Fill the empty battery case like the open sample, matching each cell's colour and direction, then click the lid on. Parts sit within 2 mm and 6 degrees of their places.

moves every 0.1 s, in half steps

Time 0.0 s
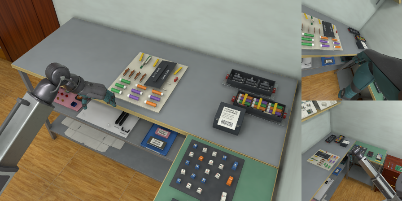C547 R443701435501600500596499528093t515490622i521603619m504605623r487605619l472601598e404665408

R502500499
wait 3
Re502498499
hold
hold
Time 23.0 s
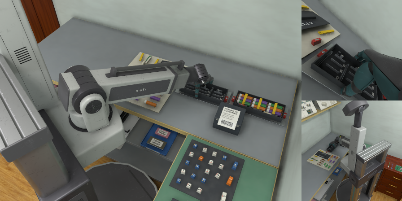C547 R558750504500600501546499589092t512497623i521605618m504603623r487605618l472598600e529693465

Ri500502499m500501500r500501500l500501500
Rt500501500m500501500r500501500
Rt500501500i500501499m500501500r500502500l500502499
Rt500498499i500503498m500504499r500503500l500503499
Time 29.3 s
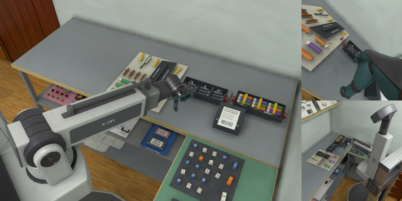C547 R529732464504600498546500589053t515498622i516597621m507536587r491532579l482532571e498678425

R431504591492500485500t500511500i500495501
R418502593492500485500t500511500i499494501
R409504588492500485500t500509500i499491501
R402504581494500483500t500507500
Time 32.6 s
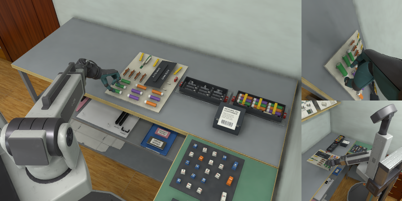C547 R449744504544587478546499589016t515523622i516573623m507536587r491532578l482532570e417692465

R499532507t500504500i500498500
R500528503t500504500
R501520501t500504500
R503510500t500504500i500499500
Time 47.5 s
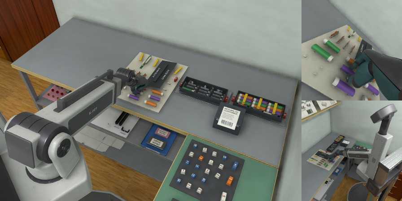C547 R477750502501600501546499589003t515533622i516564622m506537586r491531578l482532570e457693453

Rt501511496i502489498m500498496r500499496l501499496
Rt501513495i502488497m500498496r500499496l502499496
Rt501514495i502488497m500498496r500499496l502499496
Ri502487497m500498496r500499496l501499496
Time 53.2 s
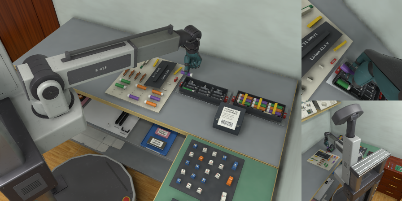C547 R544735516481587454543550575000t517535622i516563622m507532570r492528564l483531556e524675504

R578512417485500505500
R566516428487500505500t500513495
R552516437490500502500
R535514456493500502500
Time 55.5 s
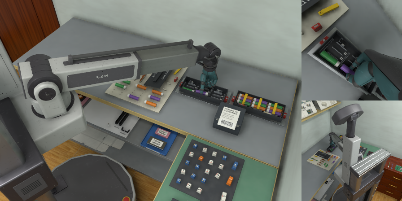C547 R561748496477579443539561569000t515535621i516563622m507532570r492528564l483531556e542687494

R496500502
R496500502
R499500501503500508500
R501502499506500514500
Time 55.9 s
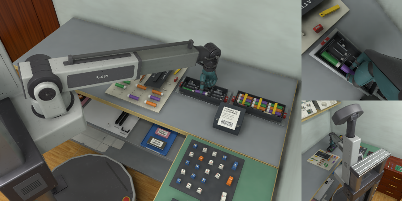C547 R560748496475579444537561570000t515536621i516563622m507532570r492528564l483531556e543687493

hold
hold
hold
Rt501509497i501490498
Rt500503499i500496499r500500499
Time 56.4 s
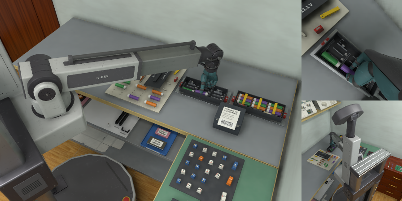C547 R560748496473579445536561571000t515536621i516563622m507532570r492528564l483531556e545688492

Rt500499500i500501500r500501500
Rr499500500
R500500500t500499500r500500499
R500496500t501498500i500501500r500500499
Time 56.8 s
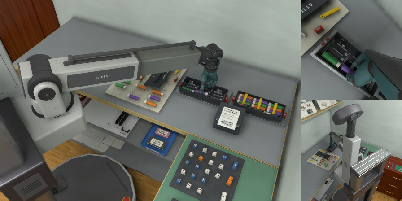C547 R560748497473579445536561571000t514535621i515566623m507532570r492529565l483531556e545688493

R501492501501500501500t501497500
R508480500507500498500
R517470496515502492500t500497500i500499500m500500503r500500503l500500502
R526468489523502486500t500498501m500501507r500501506l500500508
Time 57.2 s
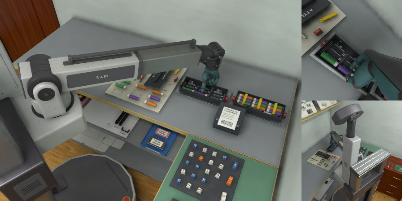C547 R562743496475584452538554575002t515532621i515566623m507532572r492529566l483531557e545684490

R533474487529502483500m500500509l499500510
R528482490526502486500m500503510l500499508
R521488492521502489500t500499500r499501503l500501506
R511496497m500501503r499501503l500502505
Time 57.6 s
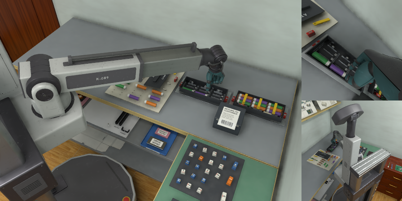C547 R567740495482592466543538582004t515531622i515565623m507534582r492530572l482531566e545681479

Rm500502504r499501503
Rr500501503
R500500500
R499500501t500502500i500501500r500500502l501500502
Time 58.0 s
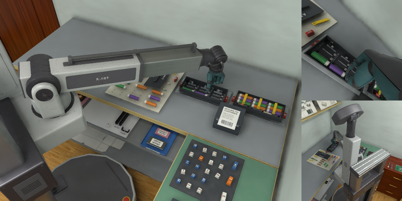C547 R568740495483593467543537582006t515530622i515565623m507536586r492531577l482532570e545681479

R492506506t500505500i500498500
R482514511t500505500i501495499
R472524513t500505500i501493499
R468530514t500504500i500499500
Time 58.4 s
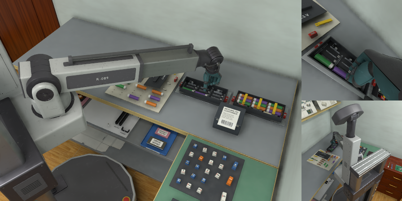C547 R564744497483593467543537582000t515536622i516560622m507536586r492531578l482532571e541683480

R476528511i500498500
R489524503i500501500
R499522499i500499500
R500520497t501506498i501494499m500499499r500500498l501500499
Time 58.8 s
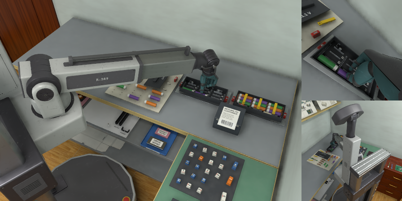C547 R561747498483593467543537582000t515536622i516560622m507536586r492531578l482532571e538687481

R500520497t501513495i502487496m500498496r500499496l501499497
R500518497t502520492i503483494m500498496r500499496l502499496
R501508499501500499500t500501501i499504501m499501502r500500501l500501501
R501496499l500501502
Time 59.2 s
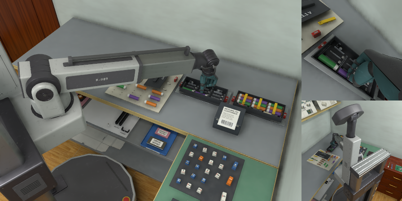C547 R561747498483593467543537582000t515538621i518550619m506535584r492531576l482531568e538687481

R501480499508500494500
R501462496517500491500l500501502
R498454496524500489500
R498456496526500486500i500501500
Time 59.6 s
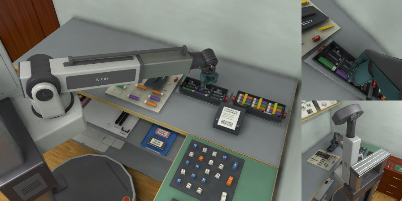C547 R561741498488596476545527585000t515538623i516557621m506536586r492531578l481532570e535682476

R498466496522500488500
R499478499515500492500l501500500
R501490499
R501498499503500500500
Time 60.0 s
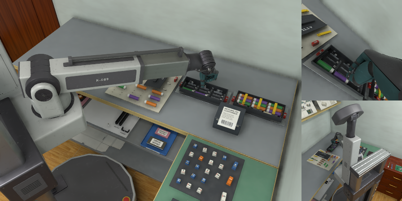C547 R561736497495599488546513588000t515538623i516558621m506536587r492531578l482532570e531680470

hold
hold
R503500503500506500500t501499499i500501500
R503498506500516500500t500495500i499504501
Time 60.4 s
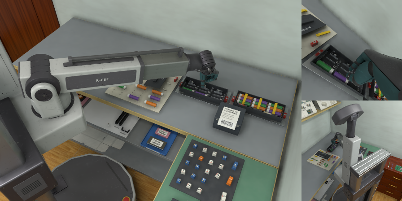C547 R561736498494599488549513586000t515537622i516558622m506536587r492531578l482532570e530680470

R506496508500528500500t500492500i499507501
R508494510501540499500t500490500i499510501
R507494507501552499500t500489500i499511501
R506494505501560499500t500489500i499511501
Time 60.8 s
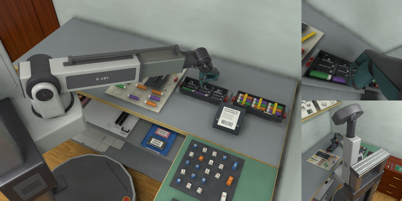C547 R562735499491599492574512567013t515525622i515570623m506536587r492531578l482532570e526679473

R503496500501566499500
R500498494501566499500i500504500
R494500489500566497500
R489502485500568497500
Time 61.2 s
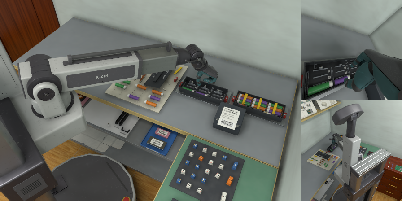C547 R562734498490599498596510525021t515520622i515575623m506537587r492531578l482532570e519678478

R483502480500568497500
R478502474499568499500
R469500472497566497500
R462500471497568497500
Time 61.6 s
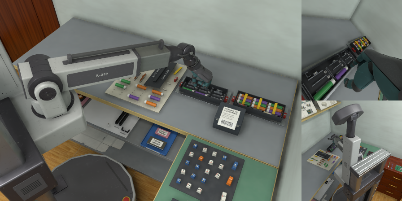C547 R556734493492600503597508477021t515520622i515575623m506537587r492531578l482532570e511679483

R455502470499568499500
R449502470497568500500
R441502470497568500500
R435502470496568499500
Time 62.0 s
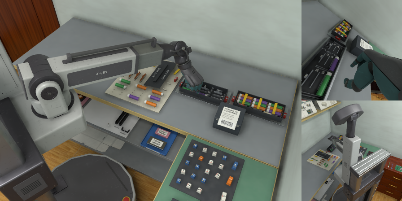C547 R545734487496600506575507434021t515520622i515575623m506537587r492531578l482532570e504679487

R426502471496568502500
R420502475496568502500
R416500480496566502500
R410500486496566502500
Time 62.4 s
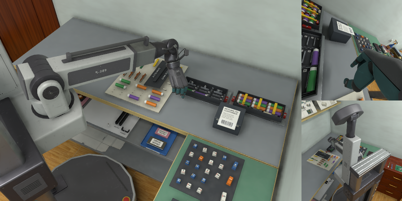C547 R531734482500600506540505409021t515520622i515575623m506537587r492531578l482532570e496679490

R406504490496568504500
R401508496496568504500
R401514502496566504500
R403520509496564504500
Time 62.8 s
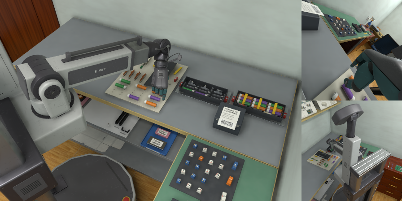C547 R508736481502600503488504401021t515520622i515575623m506537587r492531578l482532570e488681493

R413528512497558506500
R426528513499550504500
R447524511499536504500
R465518509499524504500
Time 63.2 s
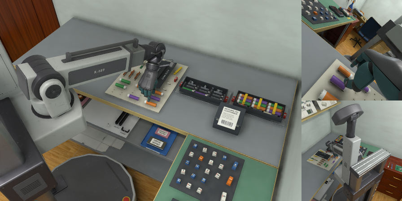C547 R494742484502600501457502410021t515520622i515575623m506537587r492531578l482532570e483685494

R483512506
hold
hold
R500500500
R500500500501500501500
